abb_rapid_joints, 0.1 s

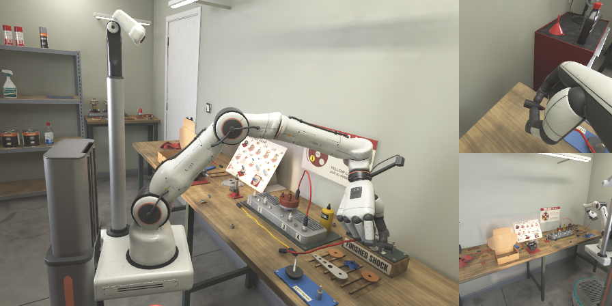R joints 11 34 70 -73 101 122, 677 -309 232, 36 -36 -86, -82 -56 -10, 2, tips 25 50 154, 26 81 156, 9 64 89, -14 60 79, -31 59 72. Torso joints 519. Base. Camera 46 -889 681, 27 92 -27, 96 -25 8
MoveAbsJ [11.3,33.6,70.4,-72.7,101.4,122.0], vmax, fine, tool0;
g_MoveTo 1.7;
Set_thumb [24.8,49.8,153.9];
Set_index [25.6,81.5,156.3];
Set_middle [9.1,64.1,88.8];
Set_ring [-14.1,60.5,79.1];
Set_little [-31.3,59.4,72.1];
Set_torso [519.1];
Set_base [0.0,0.0,0.0];

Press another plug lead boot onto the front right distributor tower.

MoveAbsJ [10.9,28.8,74.4,-70.8,95.4,117.7], vmax, fine, tool0;
g_MoveTo 0.0;
Set_thumb [27.2,66.9,145.8];
Set_index [28.7,64.5,147.1];
Set_middle [9.1,63.6,89.0];
Set_ring [-14.8,60.2,79.2];
Set_little [-30.8,59.4,72.3];
Set_base [0.0,0.1,0.0];
